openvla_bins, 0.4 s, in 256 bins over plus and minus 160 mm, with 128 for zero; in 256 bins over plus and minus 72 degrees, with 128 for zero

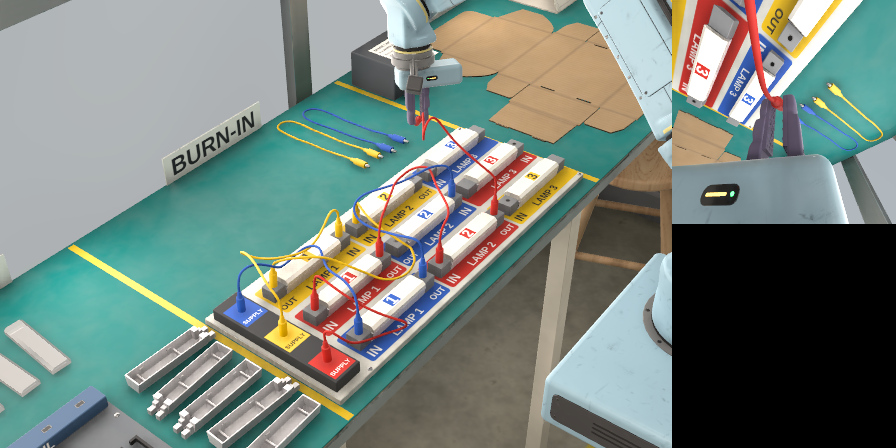R 131 -179 1592, 7 89 45, -98 14 -12, 10. Base. Camera 1750, -4 -79 -61

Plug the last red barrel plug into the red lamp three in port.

169 123 143 108 145 139 0 128 128 128
